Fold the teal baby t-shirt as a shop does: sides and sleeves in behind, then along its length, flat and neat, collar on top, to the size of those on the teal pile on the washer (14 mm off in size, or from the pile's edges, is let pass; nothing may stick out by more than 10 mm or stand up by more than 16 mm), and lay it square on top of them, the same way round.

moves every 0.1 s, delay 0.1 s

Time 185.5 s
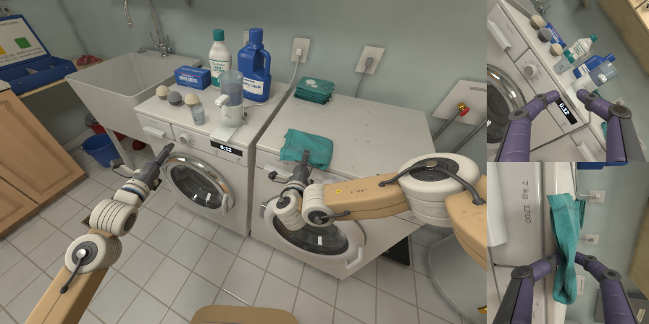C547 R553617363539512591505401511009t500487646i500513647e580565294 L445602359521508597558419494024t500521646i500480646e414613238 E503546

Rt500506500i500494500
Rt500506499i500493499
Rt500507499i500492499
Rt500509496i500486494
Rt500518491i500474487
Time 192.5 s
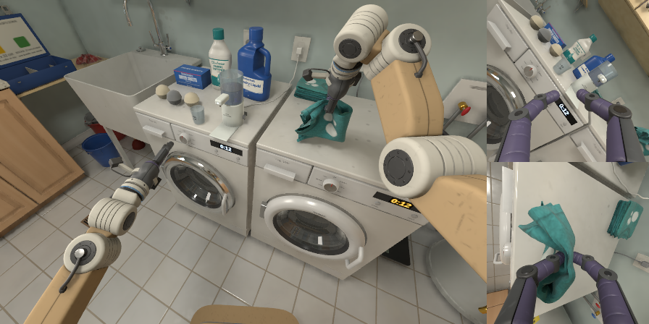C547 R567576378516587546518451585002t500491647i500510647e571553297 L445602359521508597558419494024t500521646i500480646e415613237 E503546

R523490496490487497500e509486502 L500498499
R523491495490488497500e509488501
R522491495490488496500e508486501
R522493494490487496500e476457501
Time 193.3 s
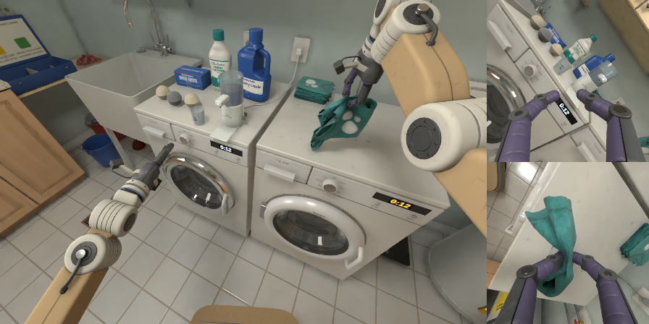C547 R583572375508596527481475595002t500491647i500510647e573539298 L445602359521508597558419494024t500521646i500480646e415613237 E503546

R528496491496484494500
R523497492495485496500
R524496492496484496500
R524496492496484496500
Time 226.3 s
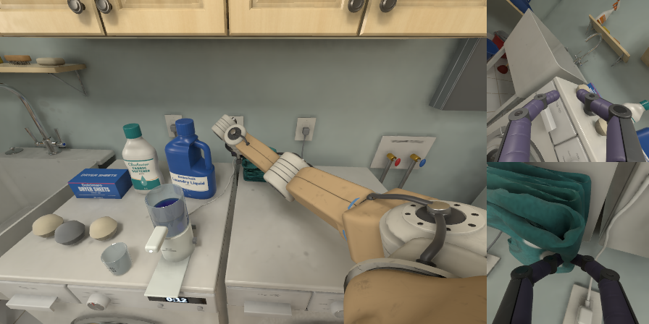C533 R506603431529576559405528511002t500489644i500508644e530569343 L367608273442508581543419539024t500521646i500480646e437618169 E455531

R506480497500501504500
R506481497500500503500
R507481497501500503500
R508481497501500503500
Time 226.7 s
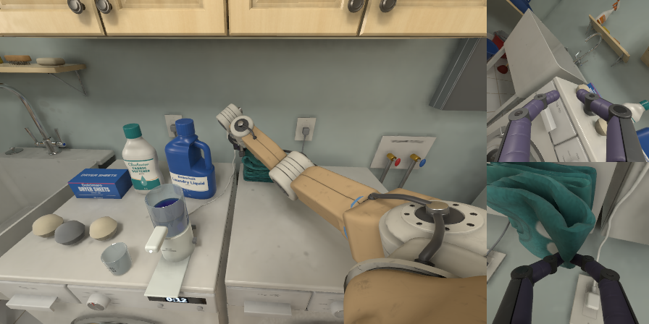C533 R508597431525577559403523511002t500489644i500508644e532569343 L367608273442508581543419539024t500521646i500480646e436618169 E455531

R509482497500500503500
R509482498500500503500
R510483497500501503500
R510482497500501503500
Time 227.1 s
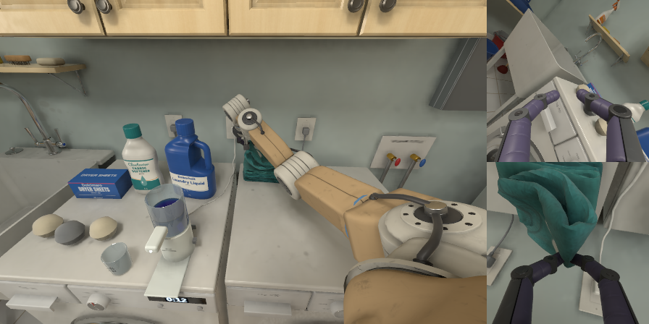C533 R511590430522578559402519511002t500489644i500508644e535570344 L367608273442508581543419539024t500521646i500480646e436618169 E455531

R511483497500500503500
R511483497500500503500
R512483497500500503500
R512483497500500503500
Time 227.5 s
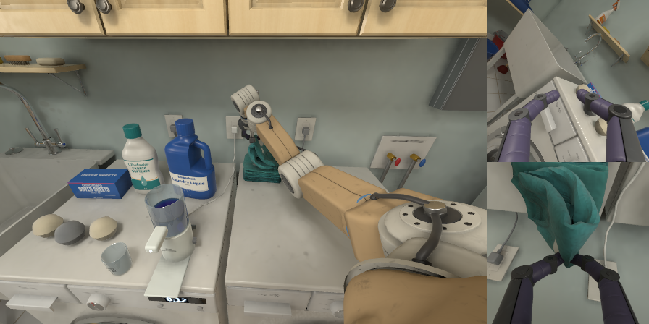C533 R515584429518579559402514512002t500489644i500508644e538569345 L367608273442508581543419539024t500521646i500480646e436618169 E455531

R512483497500500502500
R512484497500500502500
R512484497500501503500
R512484497500501503500
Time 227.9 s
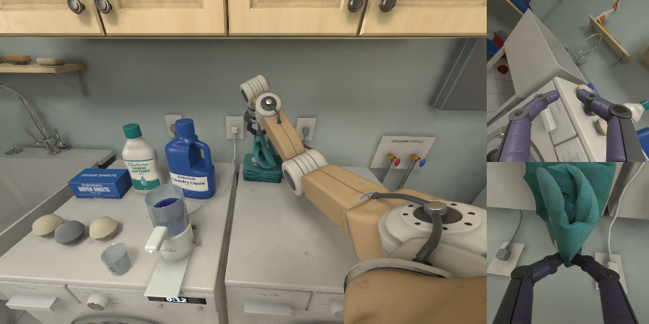C533 R520578429515579559401511511002t500489644i500508644e540569345 L367608273442508581543419539024t500521646i500480646e436618169 E455531

R512484497500500502500
R512484497500500502500
R512484497501500502500
R512485496501500503500
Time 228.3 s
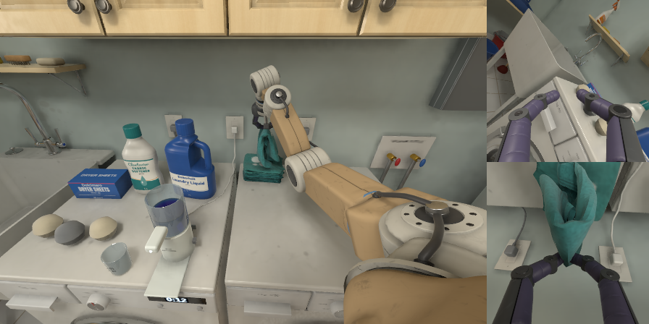C533 R526571428512580559401506512002t500490644i500508644e542567346 L367608273442508581543419539024t500521646i500480646e436618169 E455531

R512485496500500503500
R513485497500500502500
R513485497500501502500
R513484497501501502500
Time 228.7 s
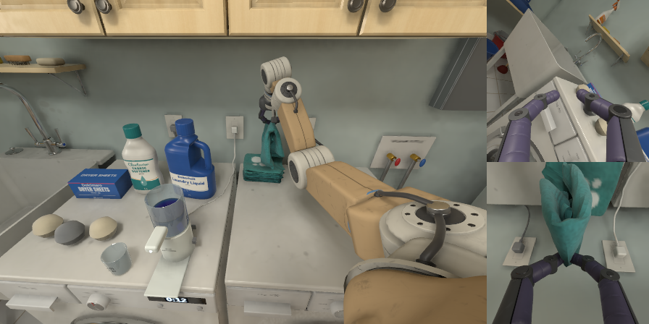C533 R531565427509580559401503512002t500490644i500508644e543565347 L367608273442508581543419539024t500521646i500480646e436618169 E455531

R512485496501500502500
R508490497
R503495498500500501500
Ri500475486
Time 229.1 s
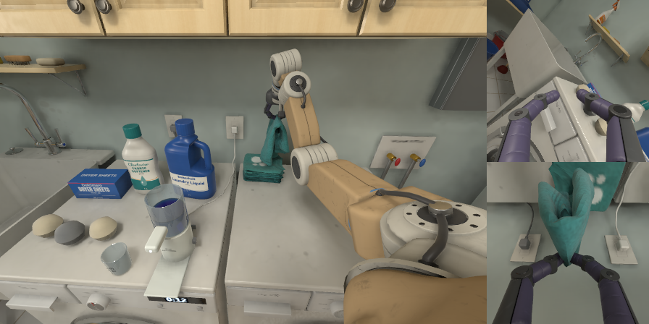C533 R534562427507580560401500512002t500490644i500508644e544564347 L367608273442508581544419539024t500521646i500480646e436618169 E455531

hold
hold
hold
hold
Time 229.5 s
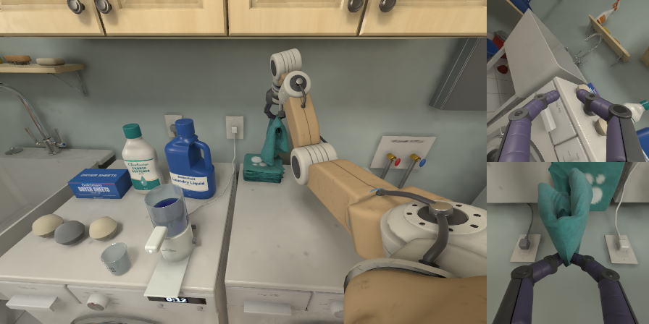C533 R534562427507580560401500512002t500490644i500508644e544564347 L367608273442508581543419539024t500521646i500480646e436618169 E455531

hold
hold
hold
hold
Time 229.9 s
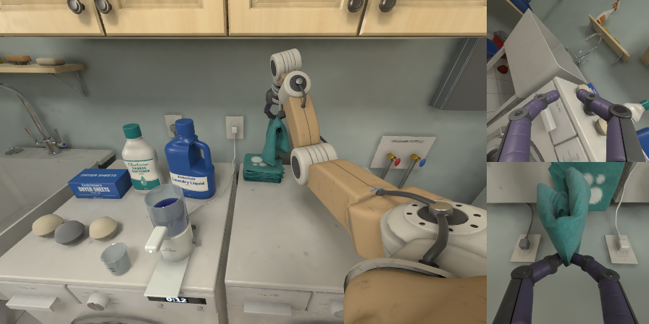C533 R534562427507580560401500512002t500490644i500508644e544564347 L367608273442508581543419539024t500521646i500480646e436618169 E455531

hold
hold
hold
hold
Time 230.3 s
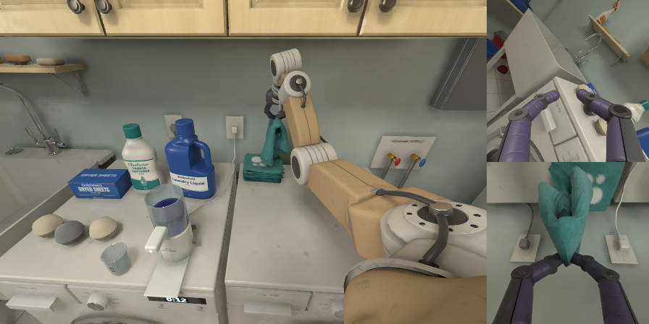C533 R534562427507580560401500512002t500490644i500508644e544564347 L367608273442508581543419539024t500521646i500480646e436618169 E455531

hold
hold
hold
hold
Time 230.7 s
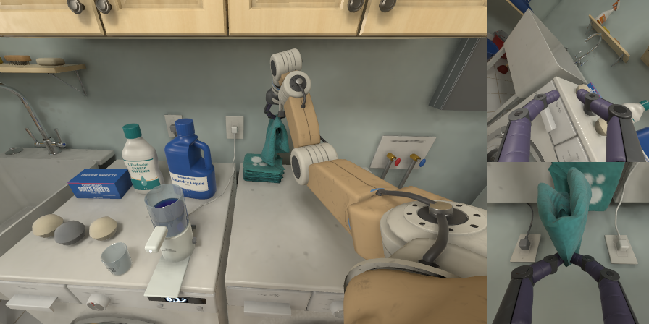C533 R534562427507580560401500512002t500490644i500508644e544564347 L367608273442508581543419539024t500521646i500480646e436618169 E455531

hold
hold
hold
hold
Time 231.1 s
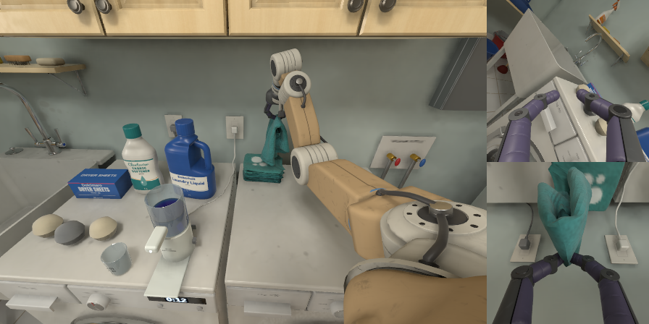C533 R534562427507580560401500512002t500490644i500508644e544564347 L367608273442508581543419539024t500521646i500480646e436618169 E455531

hold
R508498497
R515499496501500500500
R518499495
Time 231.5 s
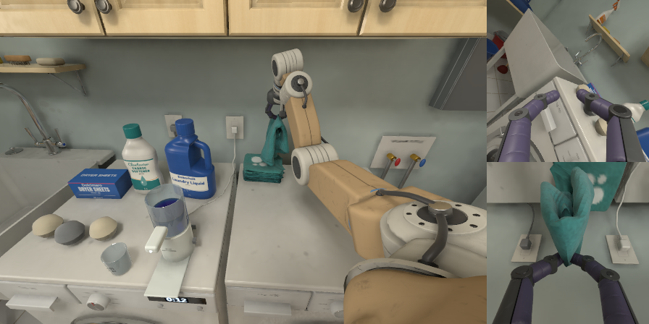C533 R537562427507580560401500512002t500490644i500508644e545565347 L367608273442508581543419539024t500521646i500480646e436618169 E455531

R517499495
R516499495501500500500
R516500496
R515499496
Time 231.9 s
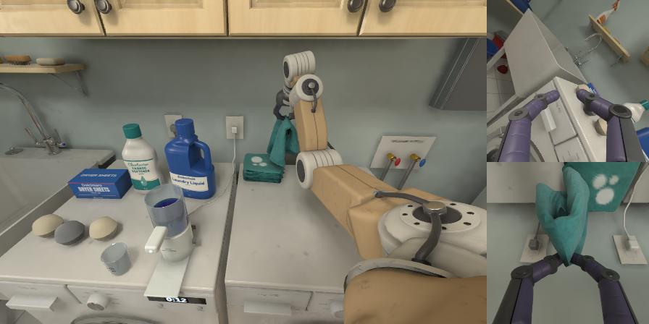C533 R544562425507579561401500512002t500490644i500508644e548568346 L367608273442508581543419539024t500521646i500480646e436618169 E455531

R515500496
R515500496501500499500
R515501496
R515502496
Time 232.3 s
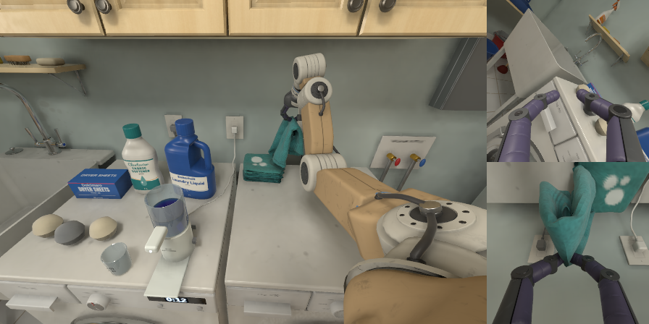C533 R549563425507578562401500512002t500490644i500508644e550569346 L367608273442508581543419539024t500521646i500480646e436618169 E455531

R516504496
R515507497
R514509497
R510510497
